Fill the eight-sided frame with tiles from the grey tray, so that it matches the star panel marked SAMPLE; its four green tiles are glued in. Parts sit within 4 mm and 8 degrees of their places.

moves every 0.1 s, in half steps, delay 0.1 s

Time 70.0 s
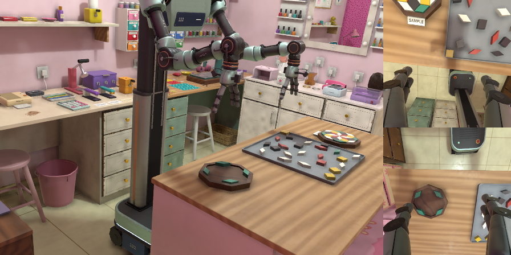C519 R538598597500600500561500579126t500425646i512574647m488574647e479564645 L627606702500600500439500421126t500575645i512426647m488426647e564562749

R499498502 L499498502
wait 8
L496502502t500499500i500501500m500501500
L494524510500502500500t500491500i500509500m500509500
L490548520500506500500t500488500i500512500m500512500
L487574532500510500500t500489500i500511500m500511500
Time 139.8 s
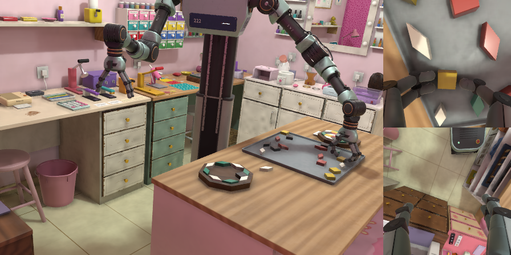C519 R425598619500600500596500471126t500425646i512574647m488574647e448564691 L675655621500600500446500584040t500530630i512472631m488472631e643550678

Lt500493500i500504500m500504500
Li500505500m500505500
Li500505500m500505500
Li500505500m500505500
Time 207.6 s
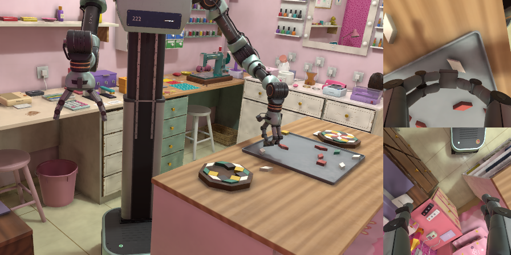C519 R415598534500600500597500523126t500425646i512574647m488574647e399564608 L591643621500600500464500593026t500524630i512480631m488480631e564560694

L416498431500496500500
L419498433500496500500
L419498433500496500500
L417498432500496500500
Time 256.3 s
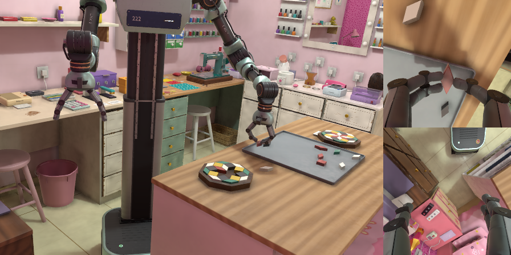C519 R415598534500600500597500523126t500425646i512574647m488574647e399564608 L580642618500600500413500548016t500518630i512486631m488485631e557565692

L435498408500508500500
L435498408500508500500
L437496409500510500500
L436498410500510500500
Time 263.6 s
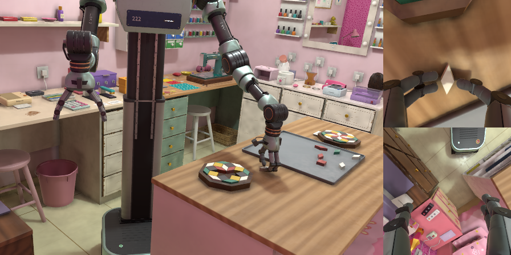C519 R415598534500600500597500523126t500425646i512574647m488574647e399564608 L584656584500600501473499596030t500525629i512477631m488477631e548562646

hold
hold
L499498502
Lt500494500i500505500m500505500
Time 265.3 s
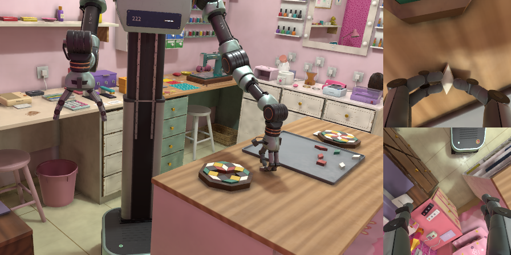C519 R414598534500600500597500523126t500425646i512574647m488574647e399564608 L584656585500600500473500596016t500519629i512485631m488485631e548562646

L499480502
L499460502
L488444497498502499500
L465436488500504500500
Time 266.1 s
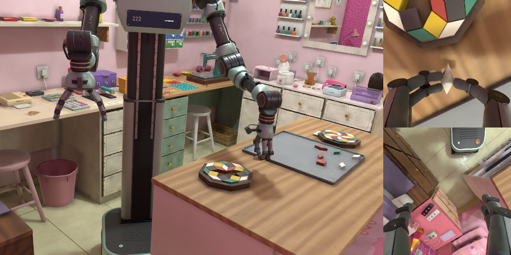C519 R415598534500600500597500523126t500425646i512574647m488574647e399564608 L573643580500600500477500597016t500519630i512486631m488486631e543567652

L408498459500508500500
L407498461500508500500
L411496461500510500500
L408496459500510500500
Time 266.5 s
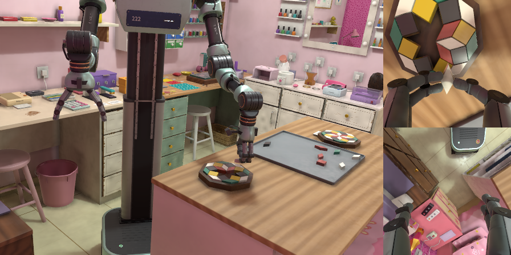C519 R414598534500600500597500523126t500425646i512574647m488574647e399564608 L554643570500600500484500599016t500519630i512486631m488486631e531568645

L417498463500508500500
L431498471500506500500
L453496480499504502500
L478498493499502502500
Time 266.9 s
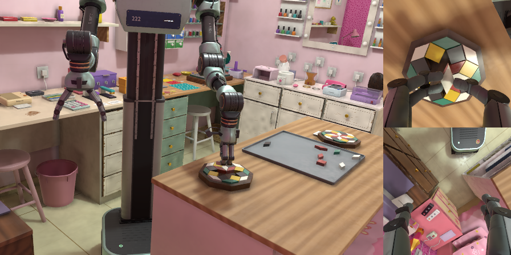C519 R414598534500600500597500523126t500425646i512574647m488574647e399564608 L537643562500600500490500599016t500519630i512486631m488486631e521566638

hold
hold
hold
hold
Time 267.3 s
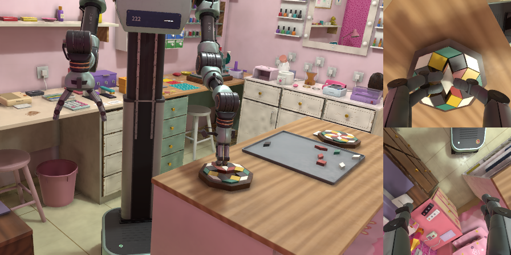C519 R414598534500600500597500523126t500425646i512574647m488574647e399564608 L534643561500600500491500600016t500519630i512486631m488486631e519565637

hold
L501496503
L503496502
L502498504
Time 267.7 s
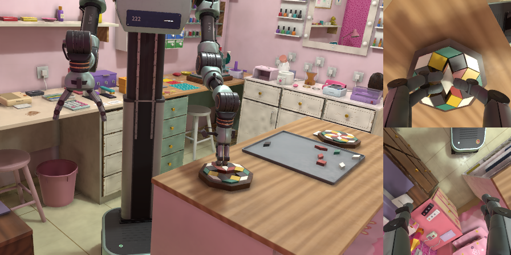C519 R414598534500600500597500523126t500425646i512574647m488574647e399564608 L534643561500600500491500600016t500519630i512486631m488486631e519565637

L501498503
hold
L499500502
L499514502
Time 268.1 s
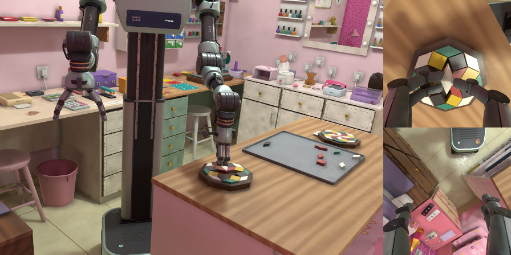C519 R414598534500600500597500523126t500425646i512574647m488574647e399564608 L534643561500600500491500600016t500519630i512486631m488486631e520565637

L496524502498502499500
L499518502
hold
L501498503500500500500
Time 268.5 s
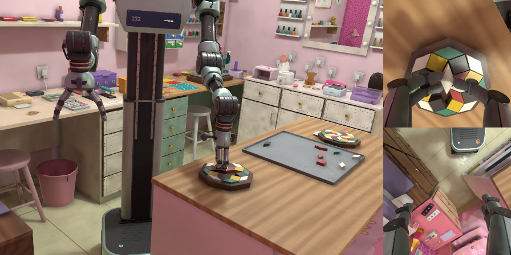C519 R414598534500600500597500523126t500425646i512574647m488574647e399564608 L534647560500600499492501600016t500519630i512486631m488486631e520565636

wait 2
L499502502
L499506502
L501512503
L500516504
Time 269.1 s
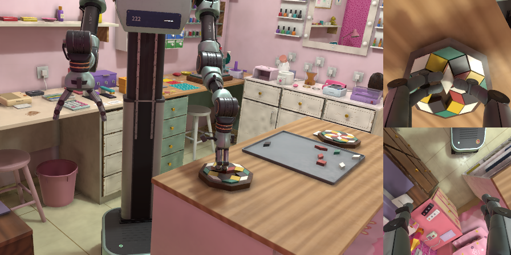C519 R414598534500600500597500523126t500425646i512574647m488574647e399564608 L534648560500600500492500600016t500519630i512486631m488486631e520564635

L497510505
L493502503500498500500
hold
Lt500491495i500506497
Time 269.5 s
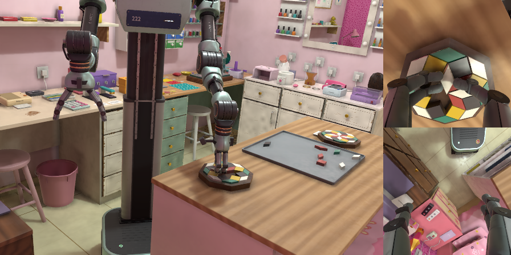C519 R414598534500600500597500523126t500425646i512574647m488574647e399564608 L533650561500600500491500600016t500519630i512486631m488486631e520564635

hold
hold
L498500503t500495498i500503499m500503499
Lt500501500i500501500m500501500
Lt500502500i500499500m500499500
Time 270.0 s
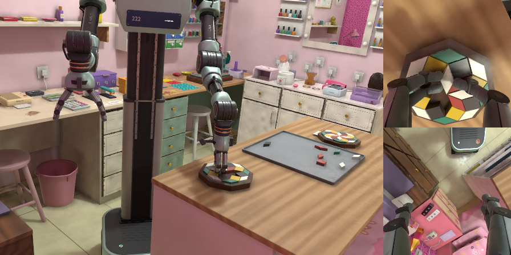C519 R414598534500600500597500523126t500425646i512574647m488574647e399564608 L533650561500600500491500600016t500518630i512485631m488485631e520563635

L501494503t500503500i500497500m500497500
L505470508500502500500t500504500i500494500m500494500
L513448520500508500500t500505500i500492500m500492500
L535458550500520500500t500503500
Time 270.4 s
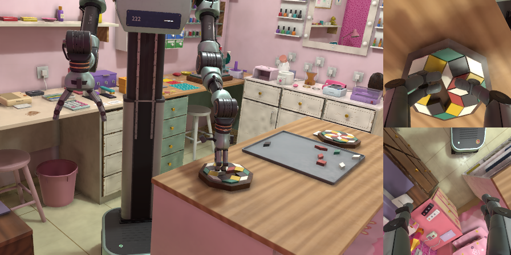C519 R414598534500600500597500523126t500425646i512574647m488574647e399564608 L534647561500600500492500600023t500522630i512482631m488482631e519564636

L559480579500532500500
L571494594500538500500
L574498593500538500500
L573500595501540498500
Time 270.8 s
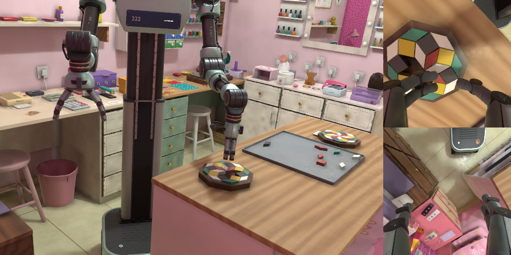C519 R414598534500600500597500523126t500425646i512574647m488574647e399564608 L545642577500600499515501599030t500524630i512477631m488477631e524572652

L571498594501540498500
L570498593502540501500
L571498594502540501500
L571498591500538500500
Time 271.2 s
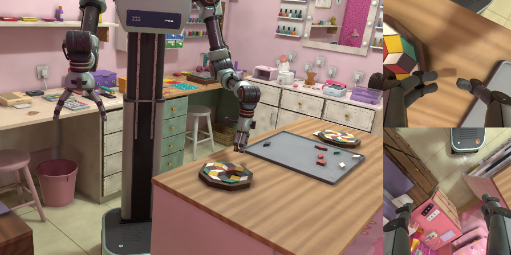C519 R414598534500600500597500523126t500425646i512574647m488574647e399564608 L560642597500600500543500590030t500524630i512477631m488477631e536575671

L571498594500538500500
L571498594500540500500
L568500592500538500500
L570498593500538500500
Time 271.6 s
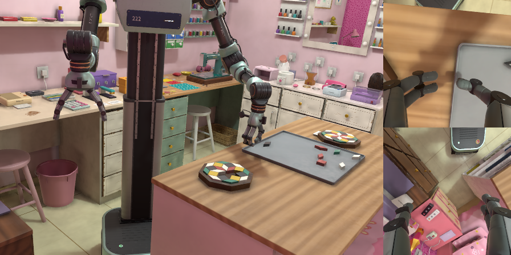C519 R414598534500600500597500523126t500425646i512574647m488574647e399564608 L575642617500600500567500574030t500524630i512477631m488477631e552569690

L569498590500538500500
L569498590500540500500
L570498593500540500500
L568498592500538500500
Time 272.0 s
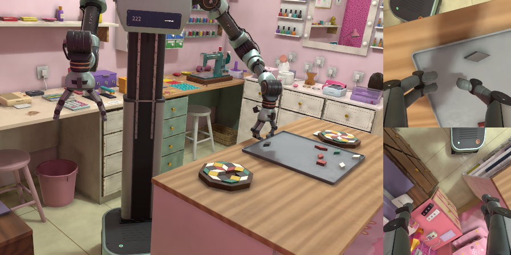C519 R415598534500600500597500523126t500425646i512574647m488574647e399564608 L590643636500600500586500551030t500524630i512477631m488477631e566554705

L568498592500538500500
L570496593501540498500
L566496591501538498500
L560496582500534500500
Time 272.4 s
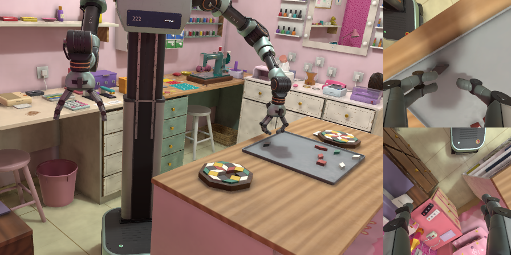C519 R415598534500600500597500523126t500425646i512574647m488574647e399564608 L605643656500600500597500525030t500524630i512477631m488477631e577536712

L549498566500528500500
L528498541500518500500
hold
L498496503
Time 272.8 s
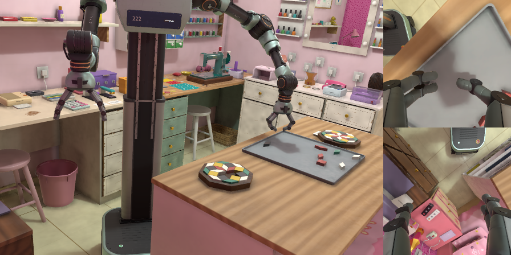C519 R415598534500600500597500523126t500425646i512574647m488574647e399564608 L614643667500600500600500508030t500524630i512477631m488477631e582527713

hold
hold
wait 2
L497498501
L494498501
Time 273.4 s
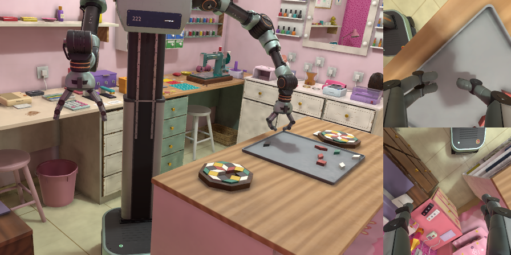C519 R415598534500600500597500523126t500425646i512574647m488574647e399564608 L614643667500600500600500508030t500524630i512477631m488477631e582527713

hold
hold
hold
B499502498
B495508491
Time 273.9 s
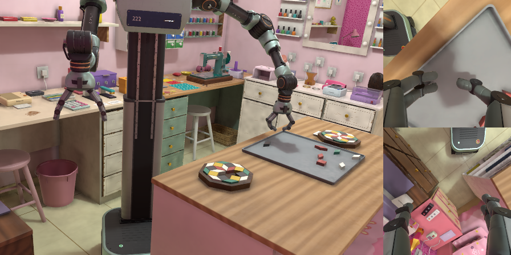C519 R415598534500600500597500523126t500425646i512574647m488574647e399564608 L613643667500600500600500508030t500524630i512477631m488477631e582527713

B489516481
B483525472
B477533463
B473541455
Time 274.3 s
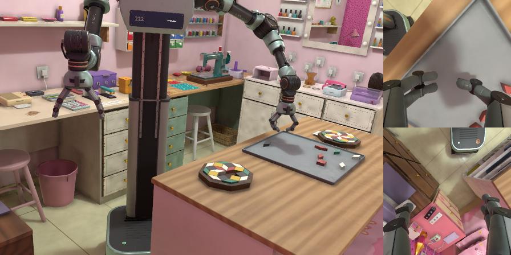C519 R411598543500600500599500517126t500425646i512574647m488574647e400564616 L618642663500600500600500502030t500524630i512477631m488477631e588527712

B469548447
B467552443
B466554439
B464558435
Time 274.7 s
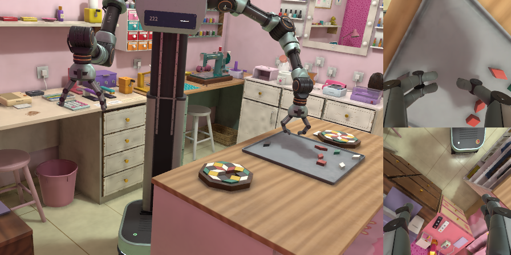C519 R407598569500600500600500501126t500425646i512574647m488574647e407564641 L630642655500600500599500486030t500524630i512477631m488477631e607527708

B463559434
B464557437
B465556438
B467553441
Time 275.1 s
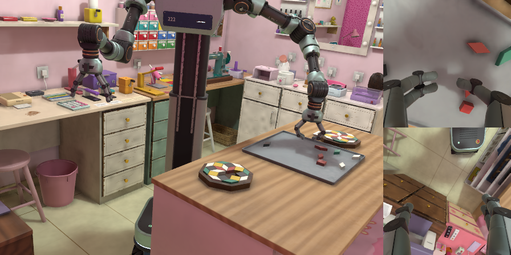C519 R407598600500600500598500482126t500425646i512574647m488574647e420564670 L643643641500600500595500468030t500524630i512477631m488477631e629527697

B470547447
B474540455
B478534461
B483526471
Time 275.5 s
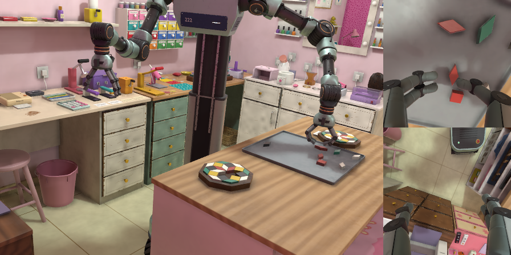C519 R412598623500600500594500467126t500425646i512574647m488574647e436564692 L651643629500600500589500454030t500524630i512477631m488477631e647527686

B488517481
B494508490
hold
hold
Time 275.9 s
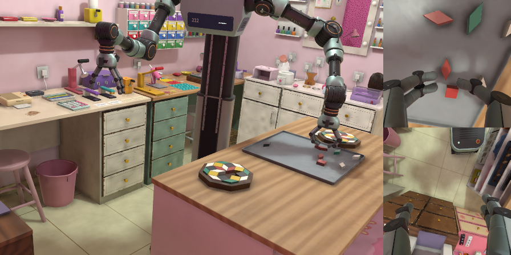C519 R414597631500600500593500463126t500425646i512574647m488574647e443564700 L653643625500600500586500449030t500524630i512477631m488477631e653527680

hold
hold
hold
hold
